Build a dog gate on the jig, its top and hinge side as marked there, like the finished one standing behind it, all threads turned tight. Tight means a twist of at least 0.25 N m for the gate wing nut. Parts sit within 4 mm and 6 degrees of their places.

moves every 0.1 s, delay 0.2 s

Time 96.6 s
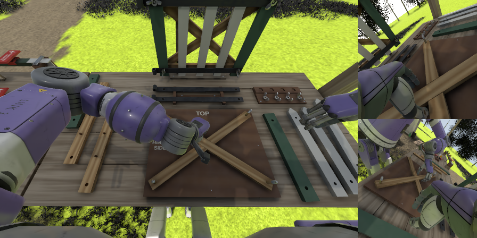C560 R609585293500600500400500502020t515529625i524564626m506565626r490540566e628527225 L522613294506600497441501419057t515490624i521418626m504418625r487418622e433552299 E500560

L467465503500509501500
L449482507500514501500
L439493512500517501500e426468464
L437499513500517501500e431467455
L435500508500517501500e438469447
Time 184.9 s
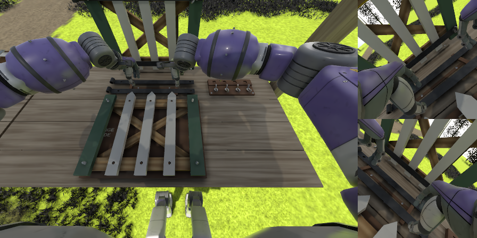C560 R501601362499600499490501599040t515519624i523574625m506574625r490540566e571543302 L452601362500600500496500400039t515480624i523426626m506426625r490460566e400547282 E500560

R504534504 L501533503
R499529500501500500500e495513498 L499528499
R499521499e496508499 L499520499
R500511500 L499511500
hold
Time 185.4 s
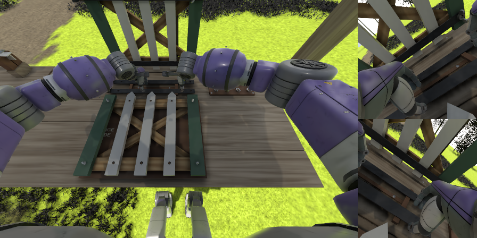C560 R505616365500600500500500600041t515519624i523575625m506574625r490540566e568550301 L455617365500600499501499400040t515481624i523425626m506425625r490460566e406555284 E500560

hold
hold
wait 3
R500506500 L500505500
R500511500500501500500 L500511501
R500513500 L501512501e503502501
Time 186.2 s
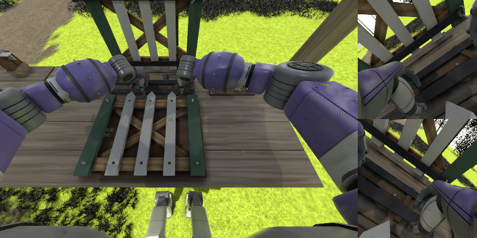C560 R505618365500600500499500600041t515519624i523575625m506574625r490540566e567551301 L454618365500600500501500400040t515481624i523425626m506425625r490460566e407556284 E500560

R500510501 L500509500501501500500
R500506500 L500505500
hold
hold
hold
